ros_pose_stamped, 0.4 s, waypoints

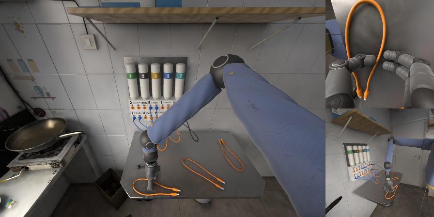R 542 126 2, 0 0 -100, 100 4 0, 16, tips 0 -20 159, 15 18 160, -15 19 160. Base. Head 7 31. Camera 146 10 773, 85 11 -51, 13 -99 0
pose: {position: {x: 0.5422, y: 0.1261, z: 0.0024}, orientation: {x: -0.693, y: -0.721, z: 0.002, w: 0.000}}
gripper: {position: 0.0165}
thumb: {thumb_x: 0.0000, thumb_y: -0.0205, thumb_z: 0.1586}
index: {index_x: 0.0152, index_y: 0.0184, index_z: 0.1602}
middle: {middle_x: -0.0152, middle_y: 0.0186, middle_z: 0.1598}
base: {forward: 0.0000, left: 0.0000, turn_left: 0.000}
head: {pan: 0.130, tilt: 0.537}

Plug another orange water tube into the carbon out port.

pose: {position: {x: 0.5508, y: 0.1226, z: 0.0014}, orientation: {x: -0.693, y: -0.721, z: 0.002, w: -0.001}}
gripper: {position: 0.0167}
thumb: {thumb_x: 0.0000, thumb_y: -0.0204, thumb_z: 0.1590}
index: {index_x: 0.0152, index_y: 0.0188, index_z: 0.1604}
middle: {middle_x: -0.0152, middle_y: 0.0187, middle_z: 0.1602}
base: {forward: 0.0001, left: 0.0000, turn_left: 0.000}
head: {pan: 0.129, tilt: 0.538}
